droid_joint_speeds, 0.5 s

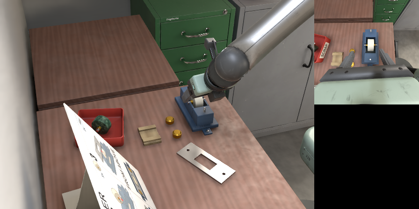R joints 32 9 31 122 -52 58 -66, 443 -157 106, 6 -60 -79, -99 -11 0, 76. Torso joints 362. Camera 807 679 774, -22 -76 -61, -96 28 0

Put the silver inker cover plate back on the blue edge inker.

[-0.31, 0.03, 0.19, 0.00, -0.04, 0.04, 0.06, 0.31, 0.000]
